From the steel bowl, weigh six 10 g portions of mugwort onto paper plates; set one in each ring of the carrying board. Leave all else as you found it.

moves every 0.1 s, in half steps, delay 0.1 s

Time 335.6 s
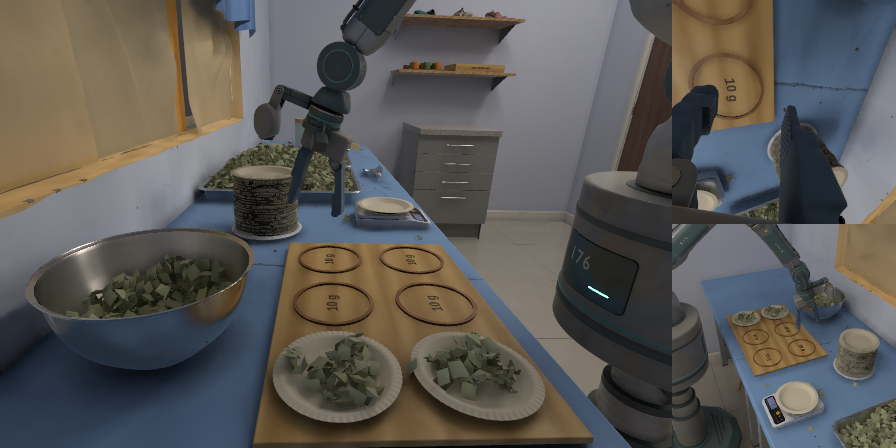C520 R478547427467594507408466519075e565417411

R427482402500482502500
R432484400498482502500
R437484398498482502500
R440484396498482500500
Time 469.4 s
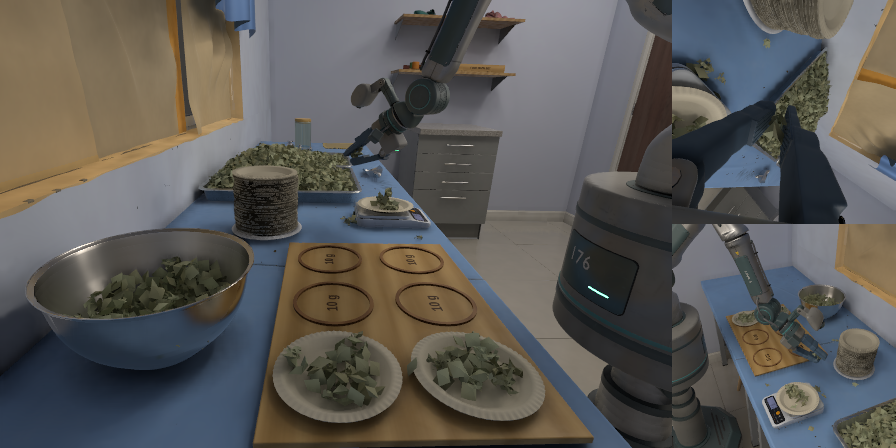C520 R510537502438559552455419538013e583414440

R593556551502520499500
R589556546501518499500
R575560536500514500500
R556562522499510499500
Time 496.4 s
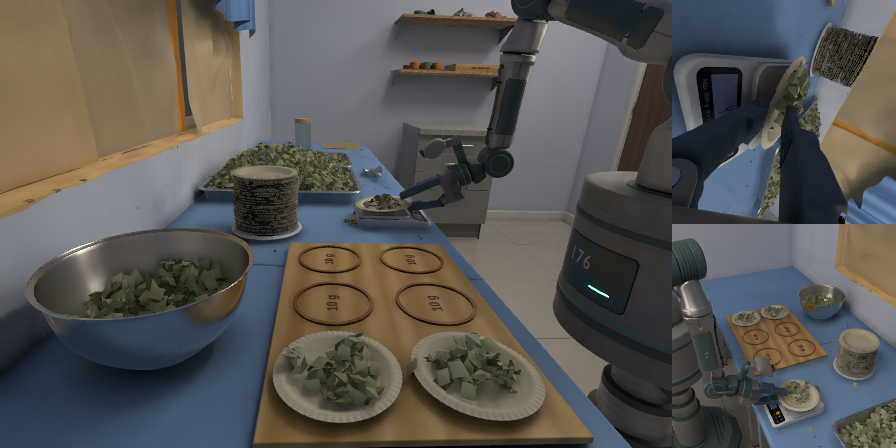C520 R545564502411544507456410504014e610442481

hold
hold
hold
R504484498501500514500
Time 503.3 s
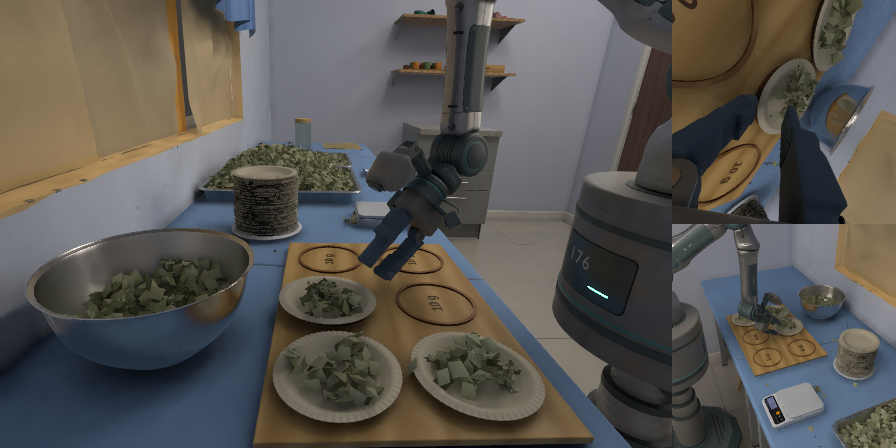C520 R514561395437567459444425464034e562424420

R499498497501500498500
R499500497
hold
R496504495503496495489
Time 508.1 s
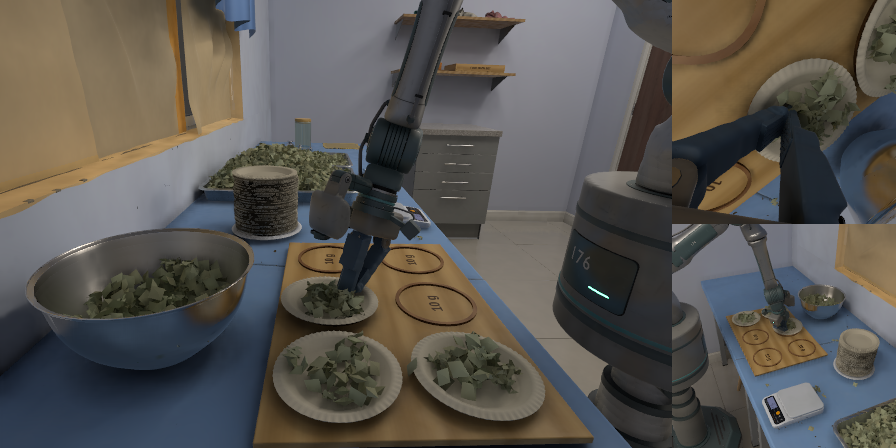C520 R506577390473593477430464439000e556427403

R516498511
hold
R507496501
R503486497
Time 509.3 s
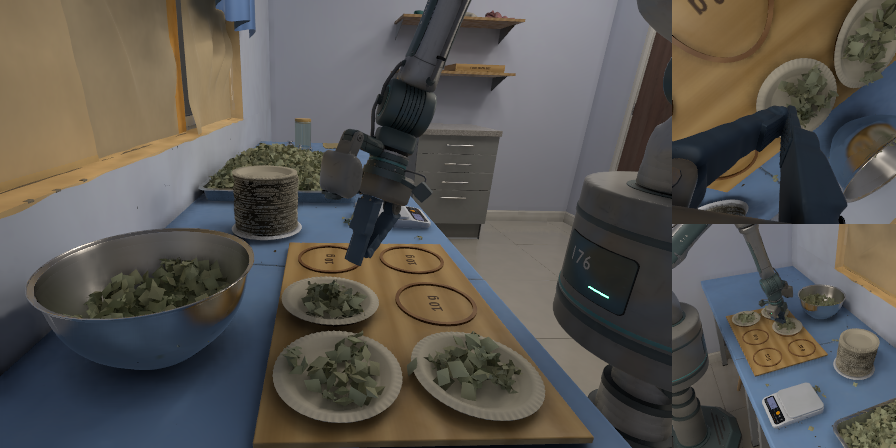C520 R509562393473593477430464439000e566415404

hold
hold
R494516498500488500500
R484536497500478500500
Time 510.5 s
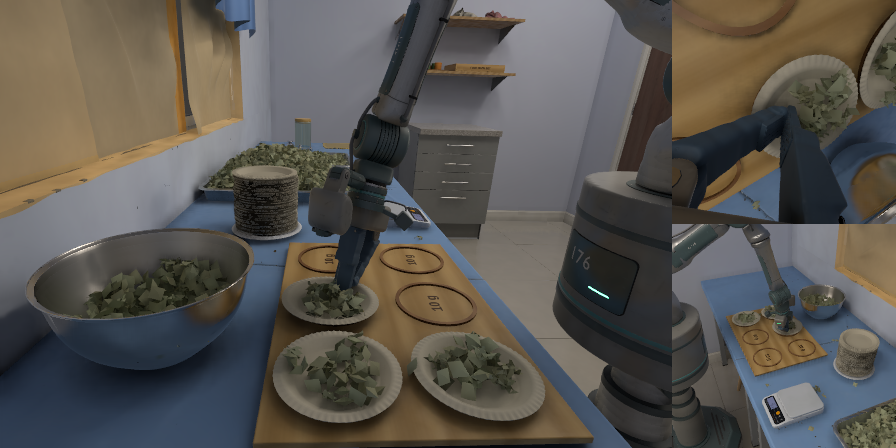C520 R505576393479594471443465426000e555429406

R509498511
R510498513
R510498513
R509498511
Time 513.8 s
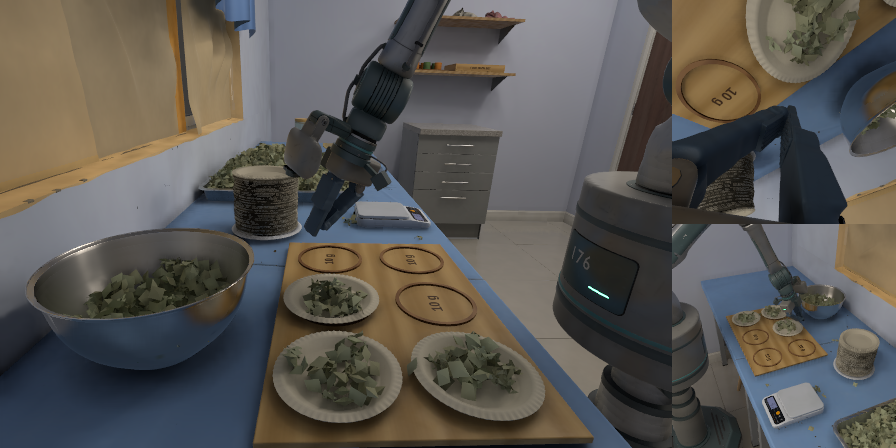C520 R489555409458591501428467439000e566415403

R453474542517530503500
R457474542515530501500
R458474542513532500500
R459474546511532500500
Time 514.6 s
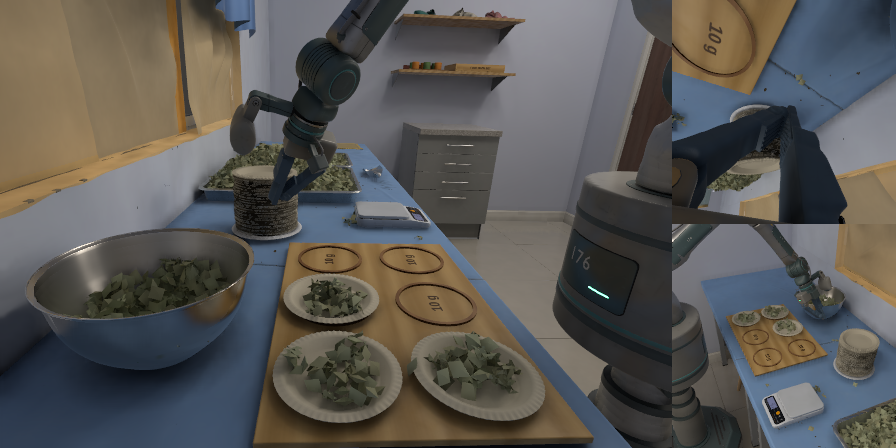C520 R471546427464587533408473471000e560421401

R464478544490534497500
R465478544486532497500
R464478542482530498500
R464476544478528499500
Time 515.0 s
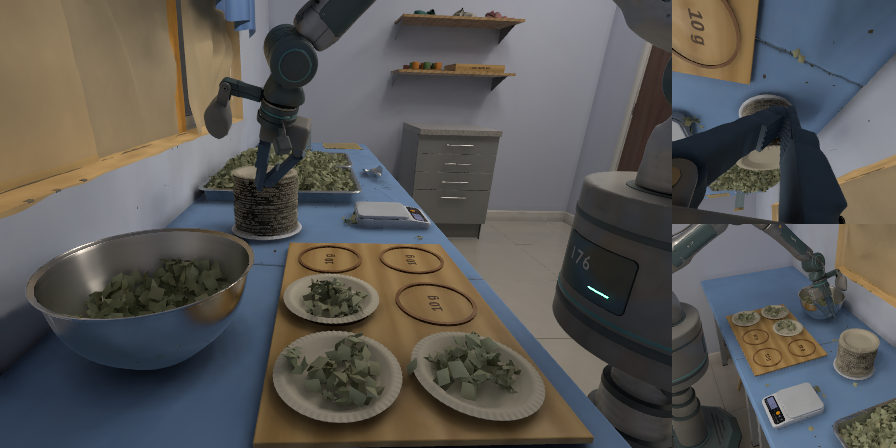C520 R463542436475590534403475495000e556427405

R464476542474526501500
R464476544472524502500
R465478541468522504500
R465478543466518506500
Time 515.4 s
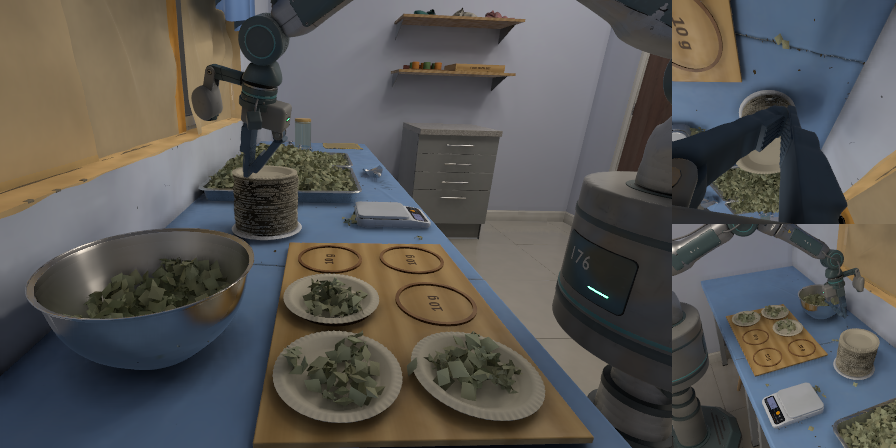C520 R455537445481596523404477517000e552435413

R467478540467514507500
R480484525476508505500
R494492508
hold
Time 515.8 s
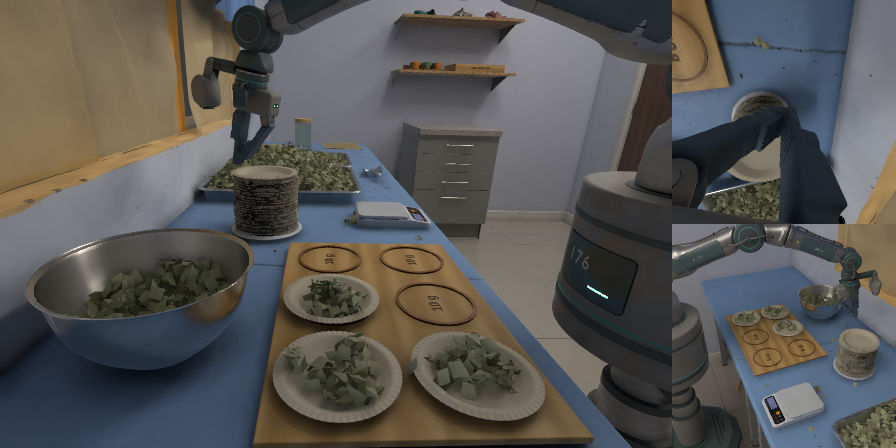C520 R449534453480598504407480532000e550446423

hold
hold
hold
hold
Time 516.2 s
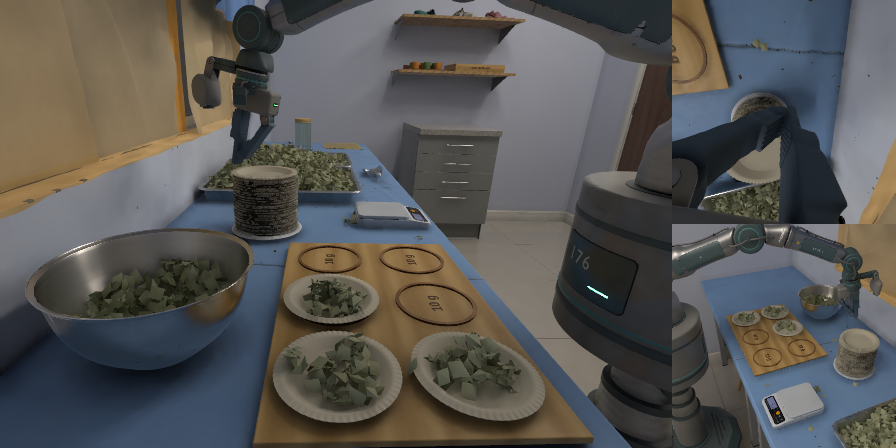C520 R449534453480598503407480532000e550446423

R504498499
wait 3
R501524504500502500500
R499548509
R501554508500502500500
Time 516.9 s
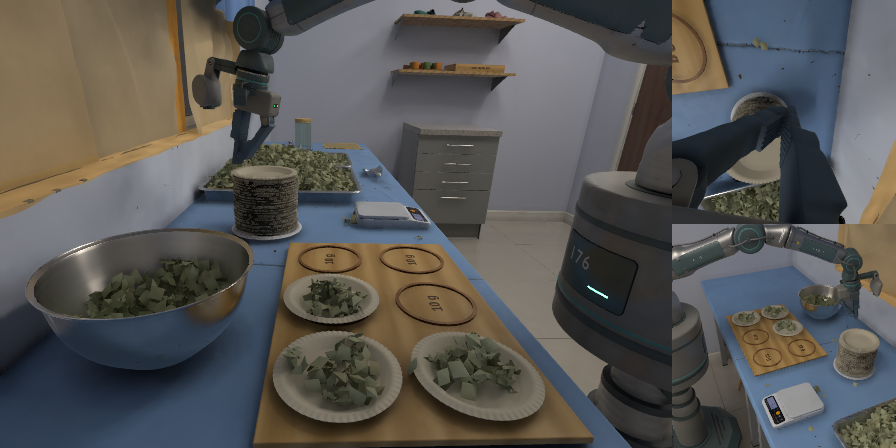C520 R449535453479598503408480532000e550447423

R501532502
R503512497
hold
hold
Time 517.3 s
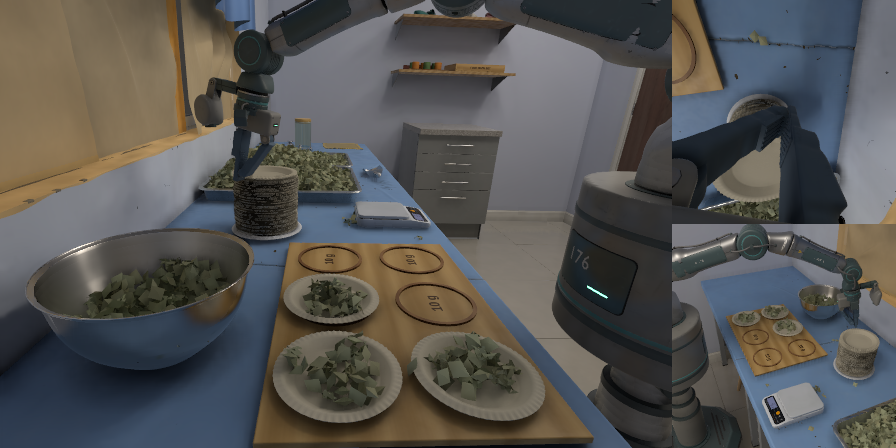C520 R448544454480598503408480533000e548451424

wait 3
R503496497
hold
hold
R507496508
R510496517
R514494527
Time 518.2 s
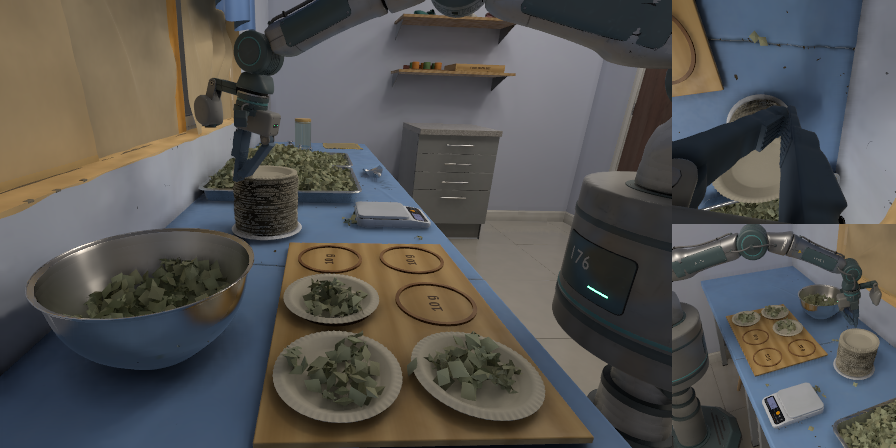C520 R448544455480598503408480533000e548451425

R512492528
R509492520
hold
hold
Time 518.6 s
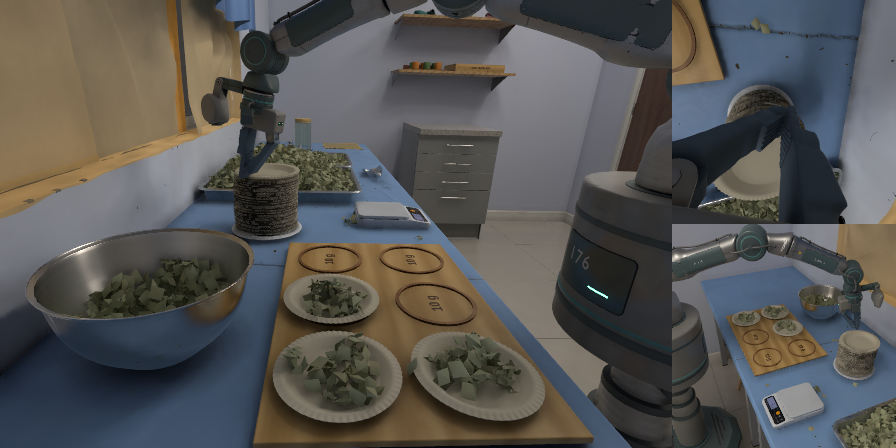C520 R450543460480598503408480533000e549451427

hold
R505498502
R507498508
R507496508
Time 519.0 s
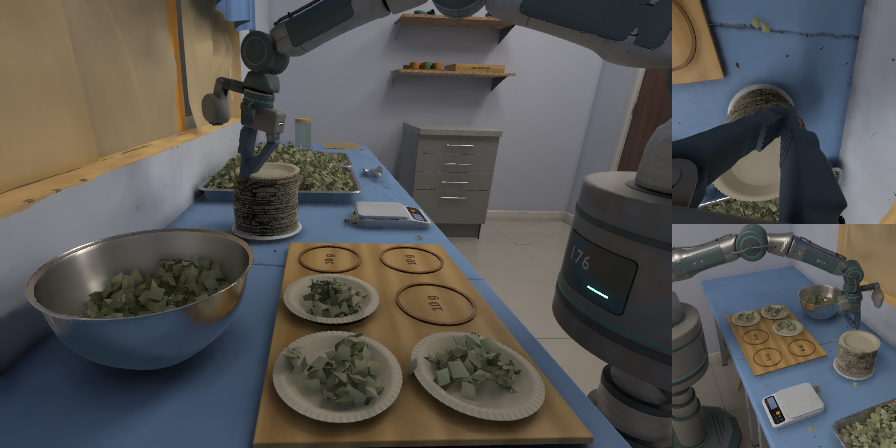C520 R450543460480598503408480533000e549451427

R505496502
hold
hold
R506496506
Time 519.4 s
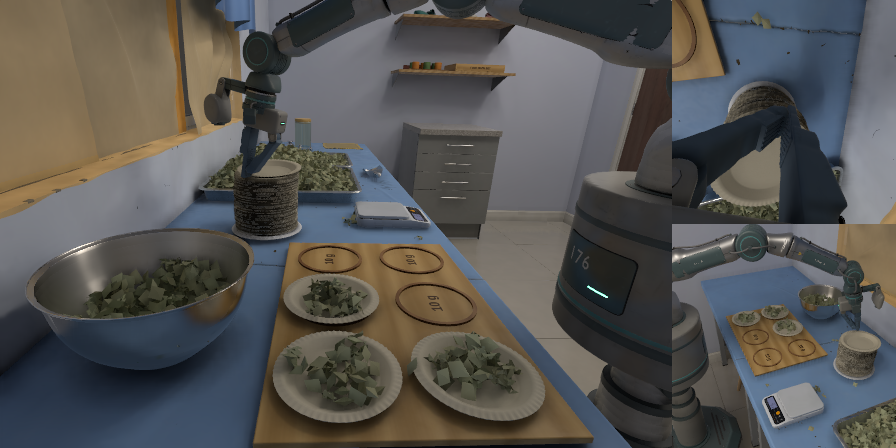C520 R451543462480598503408480533000e550451428

R509496514
R508496512
hold
hold
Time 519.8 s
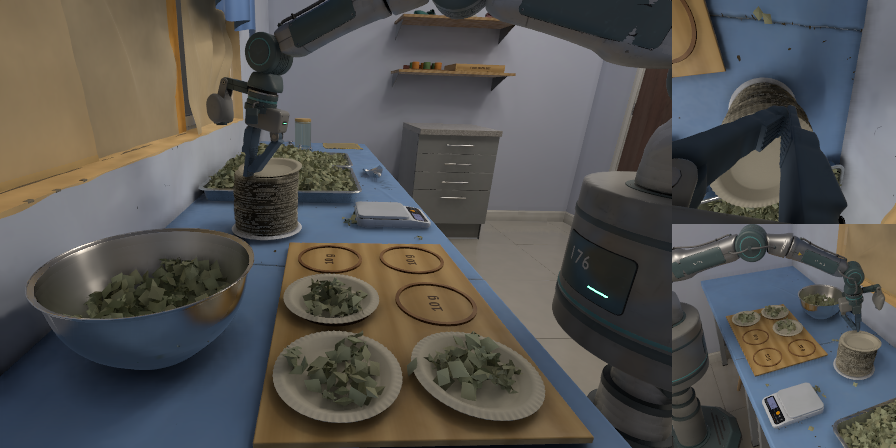C520 R452543464480598503408480533000e550451429

R500496494
R499490490
R501474491
R502460495
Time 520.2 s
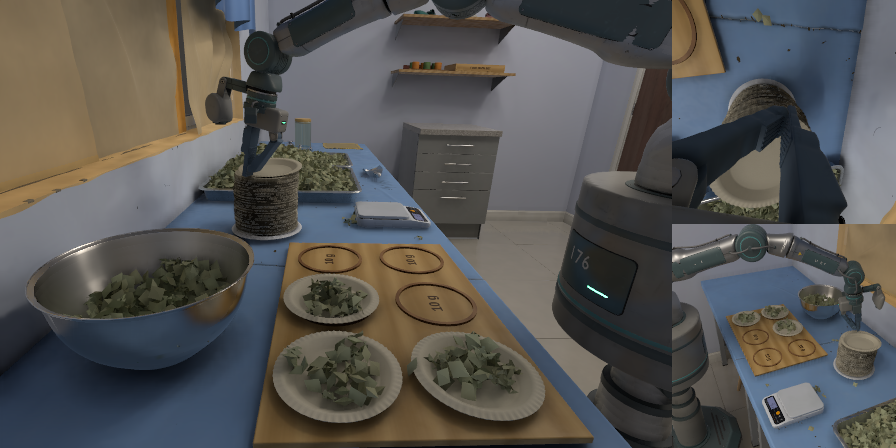C520 R451542463480598503408480533000e550451429

R504466499
hold
hold
hold
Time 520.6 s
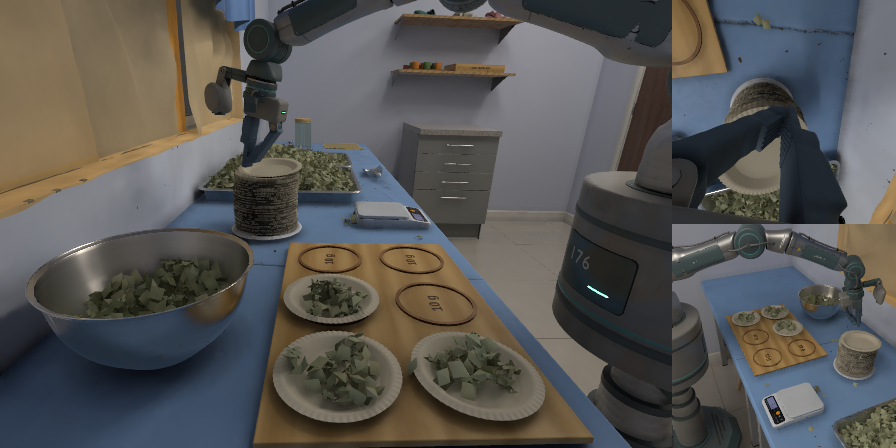C520 R451538463480598503408480533000e551449428

R503496497
R508492506510500503500
R516488520525500506500
R521484531535498509500
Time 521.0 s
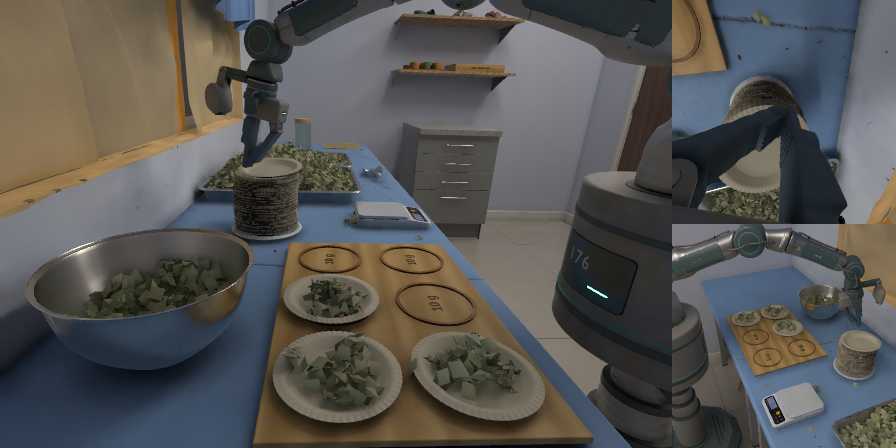C520 R452538464479597507408477532000e551448428

R522482532538496512500
R523482534535492515500
R522482533533488516500
R524482532527486516500
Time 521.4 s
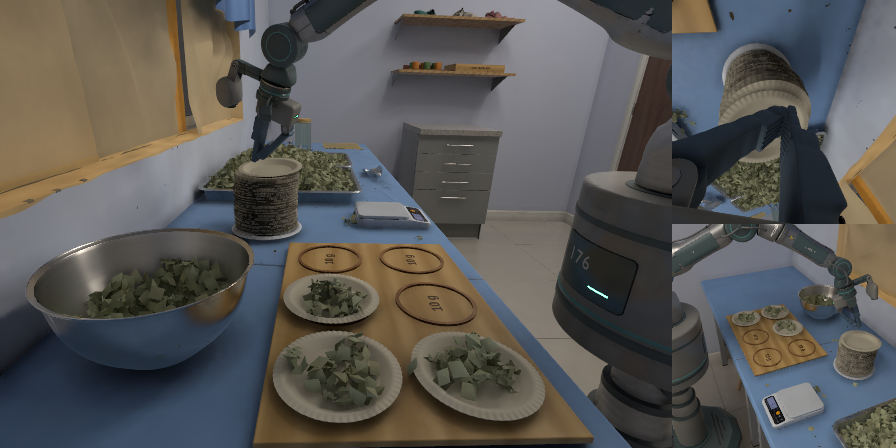C520 R456535471469591529410462521000e556435424

R522482529523484518500
R523482528518482519500
R522482527514480521500
R522484527509478520500
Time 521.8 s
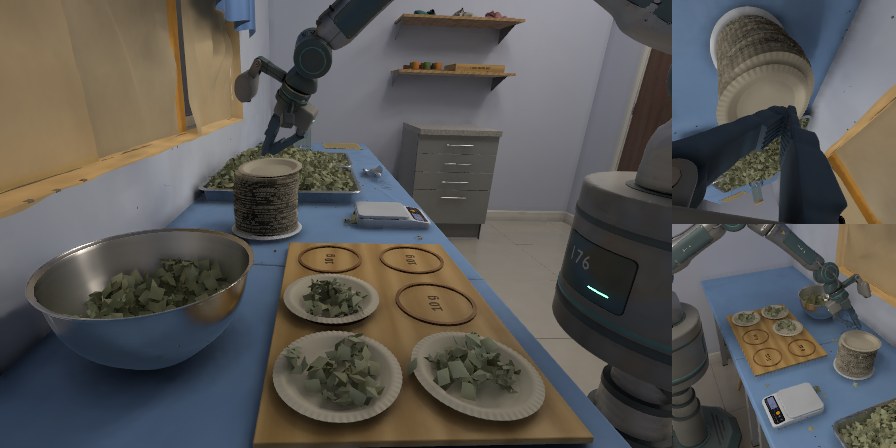C520 R459532477454581537414449504000e562426424

R522486526505478521500
R524488526500478520500
R522490522496476521500
R524494523493476521510
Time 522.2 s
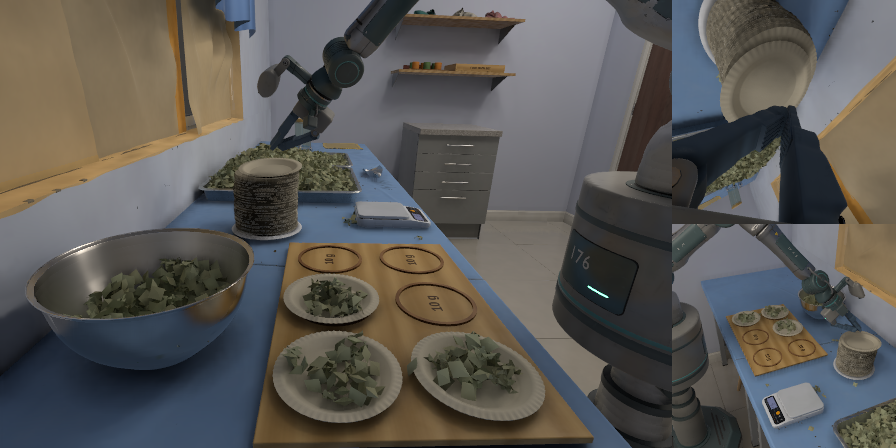C520 R463529483438572531423437490000e568421429

R525498521490474519507
R526498522487474517509
R525500521485472515500
R524502520484470514507
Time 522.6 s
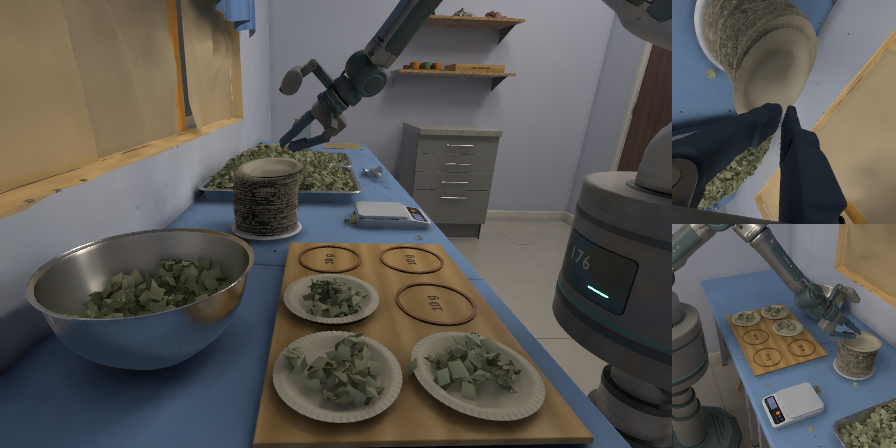C520 R468529487425565513434427482008e573422438

R523502521484470512500
R525502520483468511503
R526500519483466508500
R529502519483464505504
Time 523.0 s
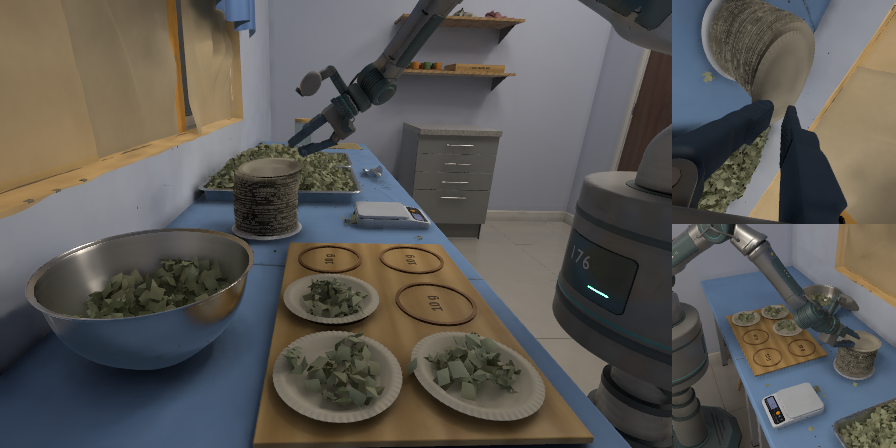C520 R472530491420559490444420478015e577427450

R528502521485464501500
R530504519489462497503
R530504517491460495500
R527504514494468493500
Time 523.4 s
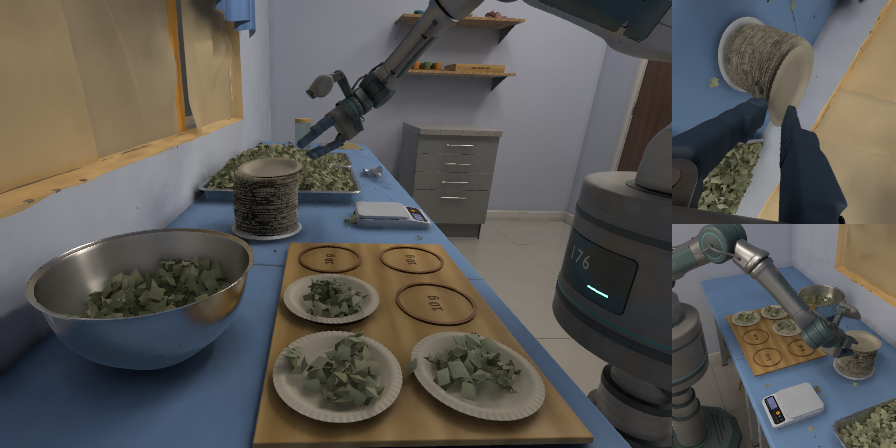C520 R478531496427558464449418472022e578438460

R516502509497482496500
hold
hold
hold
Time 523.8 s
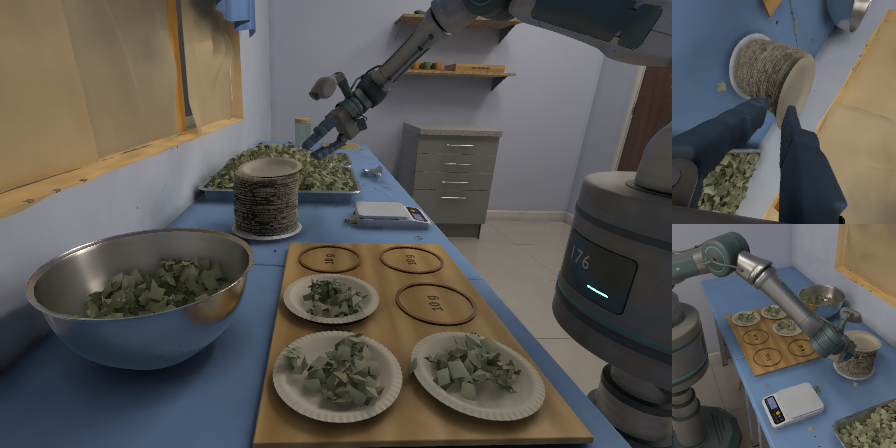C520 R480532498433559455451419468022e578446465

hold
R486512481499500502500
R471524467
R464528460498500503500
R469516470
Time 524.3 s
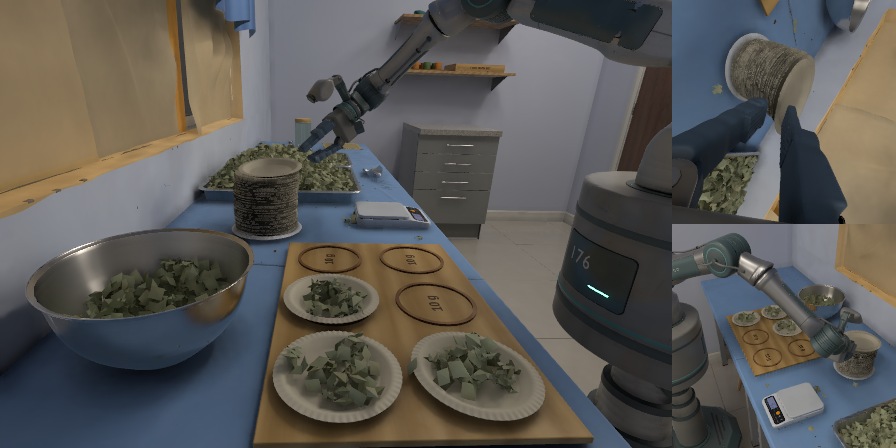C520 R478535495432558454451419468022e576448464

R478508479
R482500484
R485492486
R489484488
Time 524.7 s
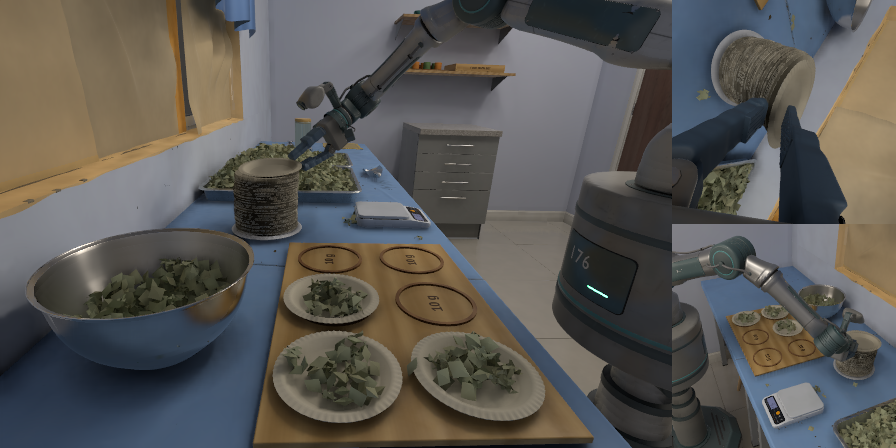C520 R472538490432557454452418469022e573450463

R495484492
hold
hold
R501498498500500500478
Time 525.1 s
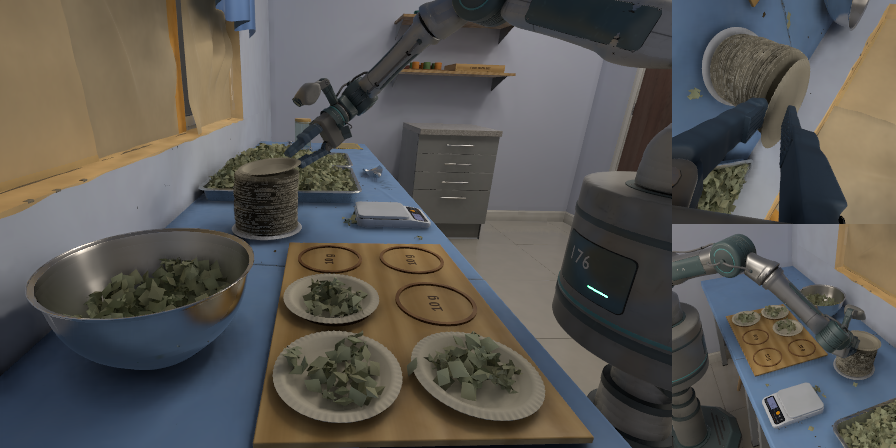C520 R470536489432557454452418469022e572449462

hold
hold
R504496498
hold
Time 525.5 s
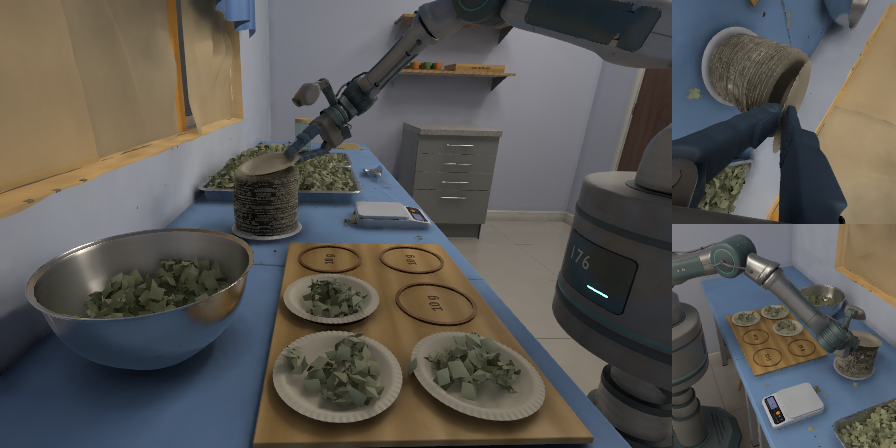C520 R470536489432557454452418469005e572449462

hold
R504498498502500501500
R504484498497500508500
R504470500490500515500
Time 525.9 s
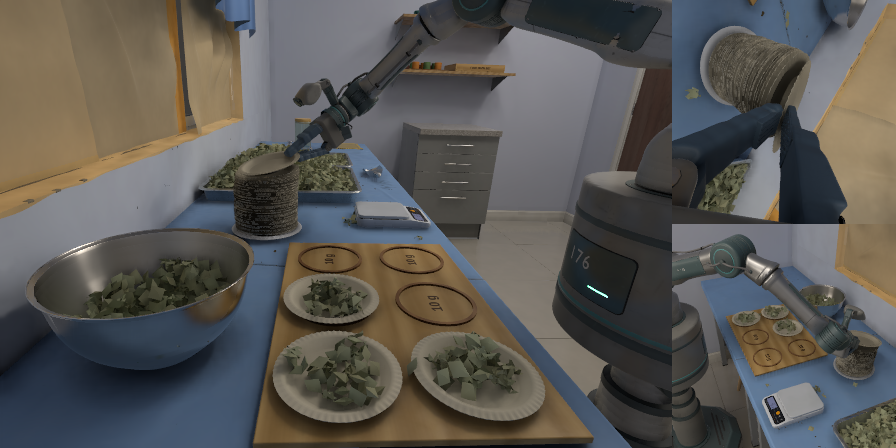C520 R470536489430555454454417469004e573449462

R506460502486500522500
R506460502485500524500
R507460500485500524500
R507460500486500522500
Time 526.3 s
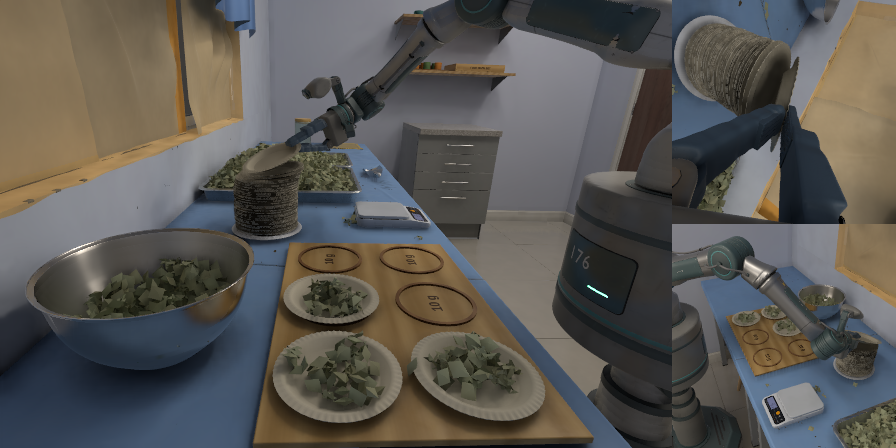C520 R471529490423540450466408478002e575450464

R506472499490498515500
hold
R501494498
hold
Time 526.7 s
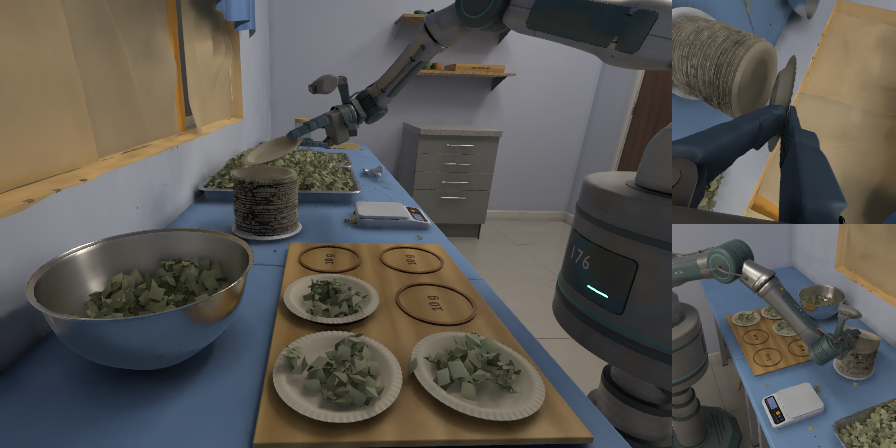C520 R471525490421531447474405483001e576451466

hold
R542490513500510500500
R581484529499520502500
R610484538499524502500
R610496533499522502500
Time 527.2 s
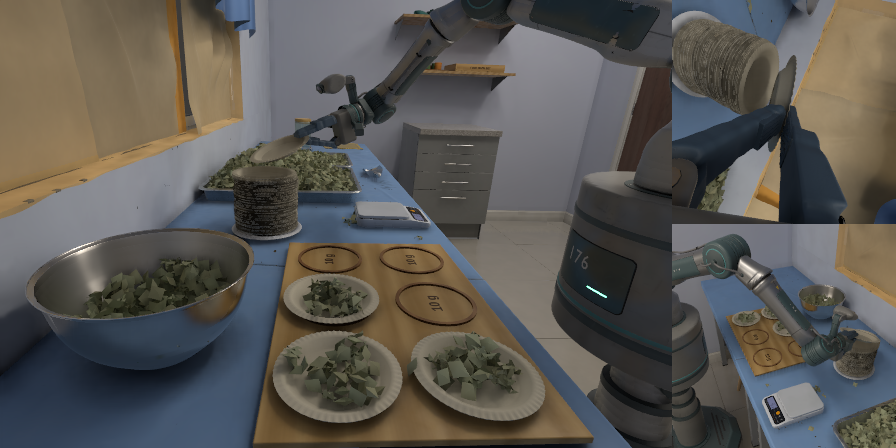C520 R478523493417530453474405485001e580445466

R605512531500522500500
R605522526499524502500
R604534521499524502500
R602542517499522502500
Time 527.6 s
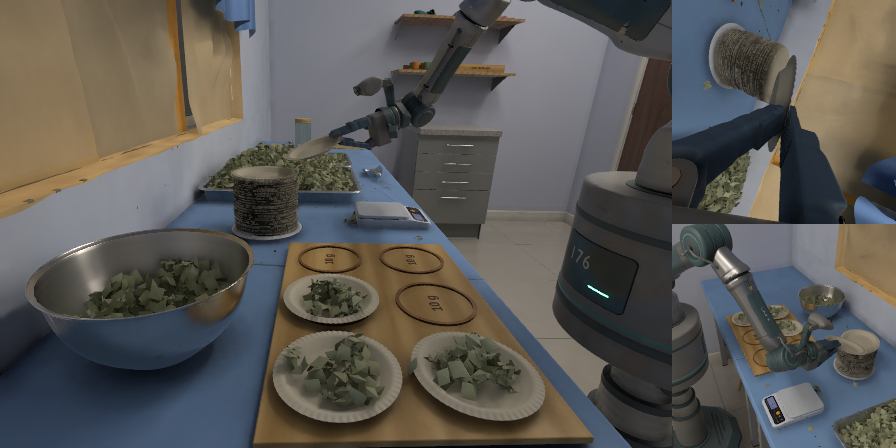C520 R499525499410528467473404490001e592435469

R600546514499522502500
R600548512499522502500
R601548508500524502500
R601548504500522500500
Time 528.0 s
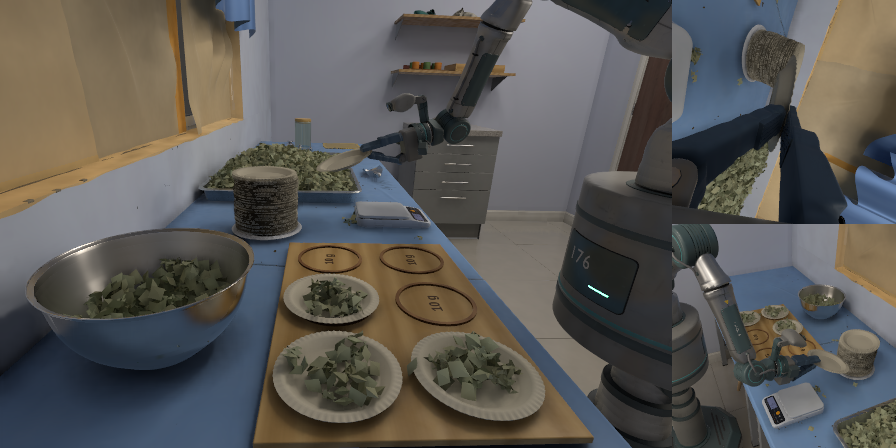C520 R519534503405526482474404495001e602434474

R601550500500524500500
R599550498500524502500
R599550494500524502500
R592546491500522502500
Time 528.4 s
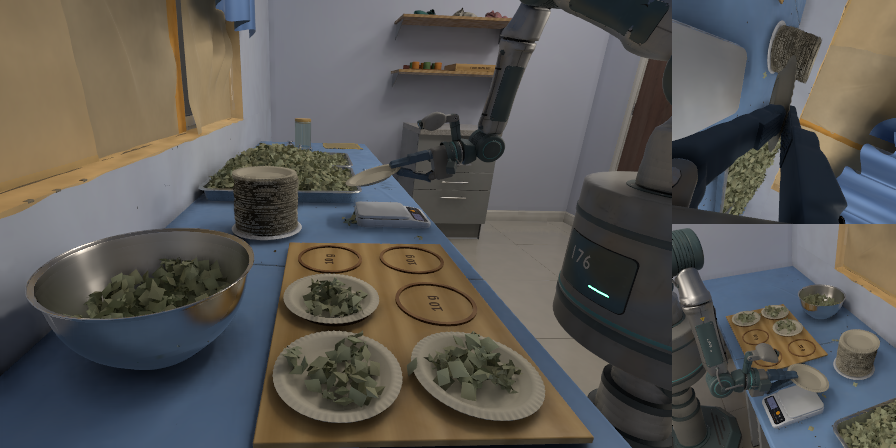C520 R539544504403525498475403499001e612438479

R562528492500514502500
R526512496
hold
hold
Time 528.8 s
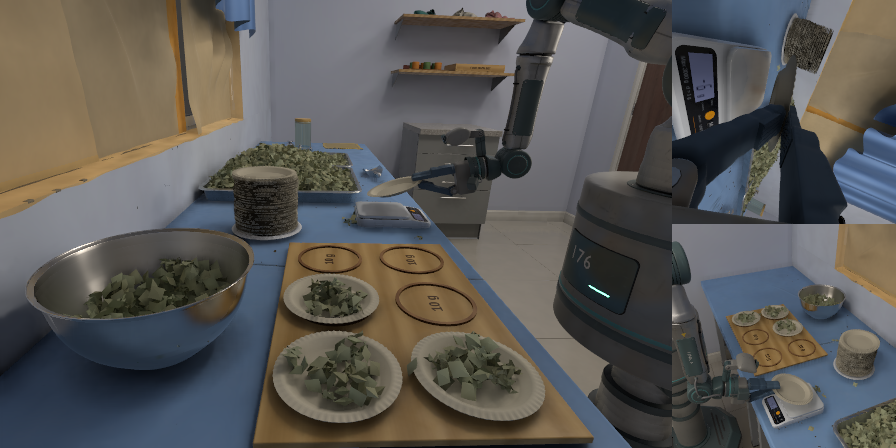C520 R552551503403524508476403502001e619443484

hold
hold
R484516499500500502500
R470536501
R470546501
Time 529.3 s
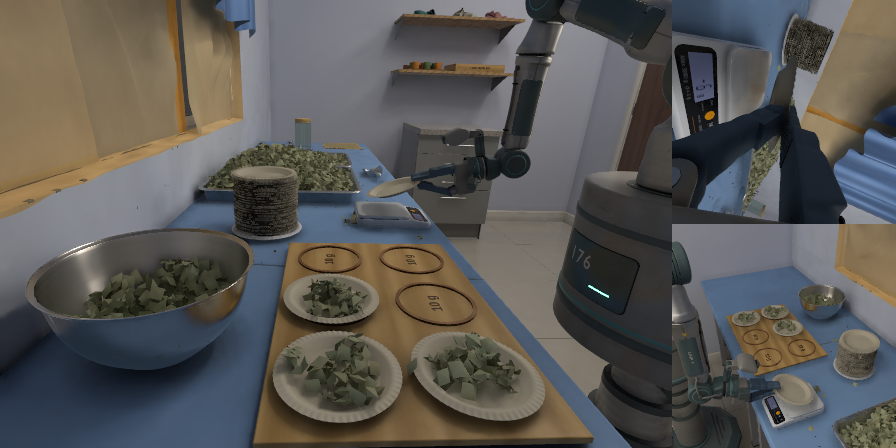C520 R551552504403524508476403502001e618443484

R488536499500502500510
R504524498499502488500
R510520497498500476520
R506520497497500468500
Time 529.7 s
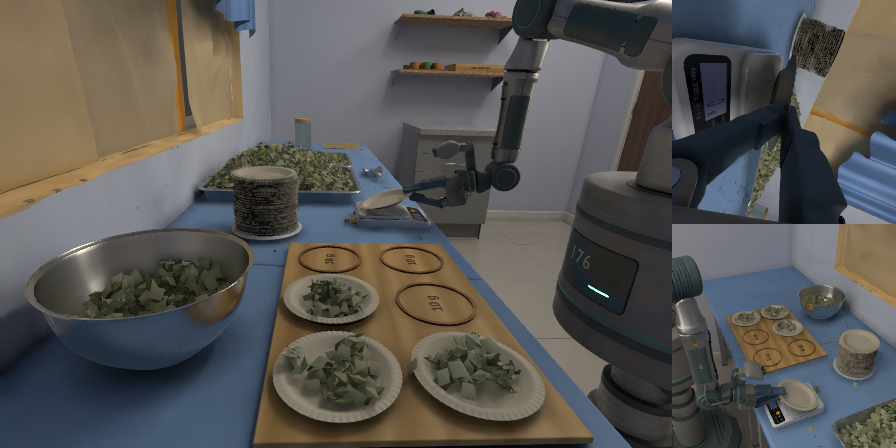C520 R547561504404525508475403502005e614451486

R504524498497500468500
R502516500498500480500
R506504499499500492500
R518498496500500498500
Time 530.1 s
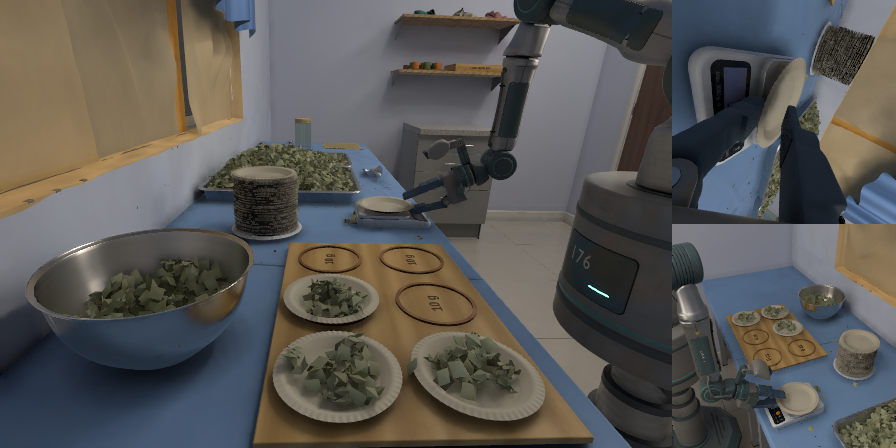C520 R548565504410543507457410504026e612444483

R532496495
R540498494
R540498494
R526496496
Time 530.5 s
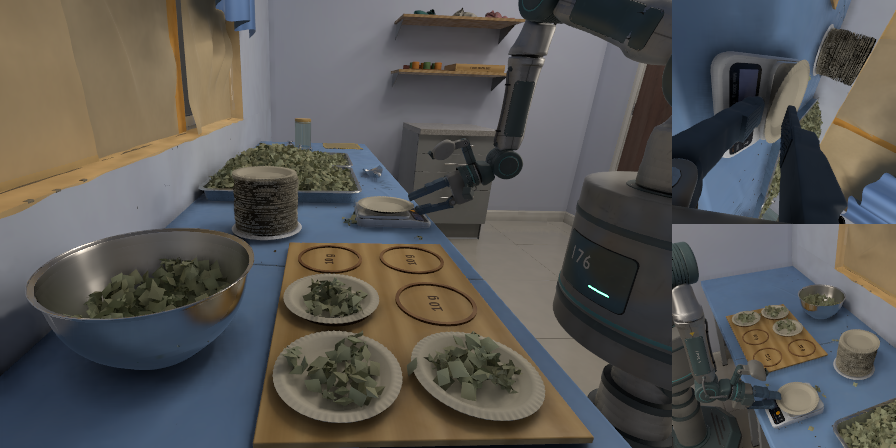C520 R553565503411544508456410504026e616443483

hold
hold
hold
hold
